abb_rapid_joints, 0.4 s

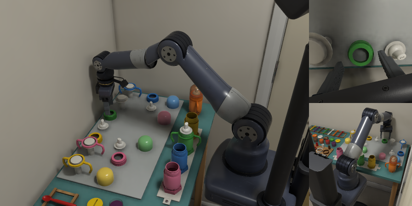R joints 3 58 48 0 74 -26, 667 -28 61, 0 1 -100, -39 92 1, 69. Torso joints 478. Base. Camera -20 899 883, 37 -73 -58, -90 -44 -1
MoveAbsJ [2.8,58.2,48.4,0.4,73.5,-25.8], vmax, fine, tool0;
g_MoveTo 68.7;
Set_torso [478.3];
Set_base [0.0,0.0,0.0];

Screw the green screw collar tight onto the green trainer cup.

MoveAbsJ [2.8,58.5,49.4,0.4,71.9,-25.9], vmax, fine, tool0;
Set_base [0.0,0.2,0.0];
